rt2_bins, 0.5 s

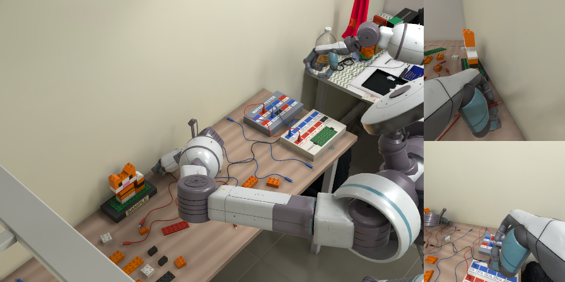R 637 -398 272, 0 57 -82, 100 1 0, 6, tips 24 39 133, 26 77 135, 9 54 92. L 919 168 13, 55 -9 -83, -15 -99 1, 9, tips 24 -37 133, 26 -79 135, 9 -54 92. Camera -244 1157 1560, 50 -54 -68, -74 -67 -1

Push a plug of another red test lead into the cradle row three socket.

0 128 128 128 128 128 128 242 128 128 128 128 128 128 128 128 128 129 129 118 128 128 128 236 128 128 128 128 128 128 128 128 128
